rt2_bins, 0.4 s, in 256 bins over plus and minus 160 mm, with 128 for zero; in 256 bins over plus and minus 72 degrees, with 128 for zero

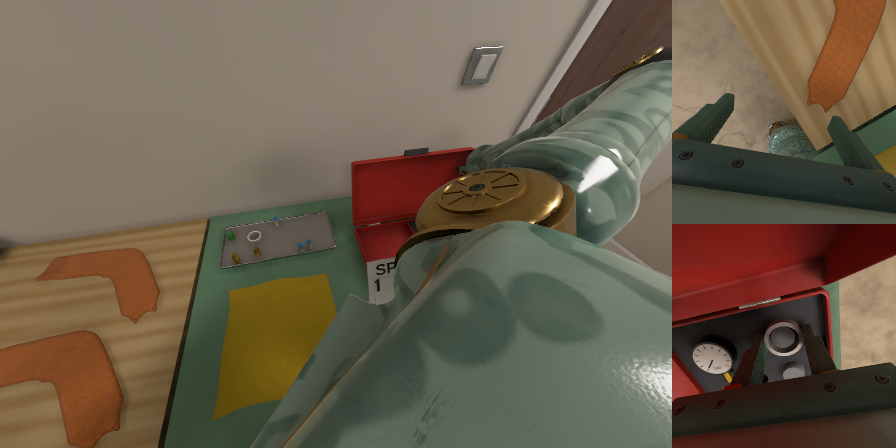R 61 -678 837, -1 1 -100, -70 -71 0, 41. L 455 260 949, 26 0 -97, 0 -100 0, 110. Base. Head -57 48. Camera 114 -66 1359, 36 -56 -74, -84 -54 0

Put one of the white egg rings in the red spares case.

0 128 128 126 128 128 128 183 128 128 128 128 128 128 0 128 128 128 128 128
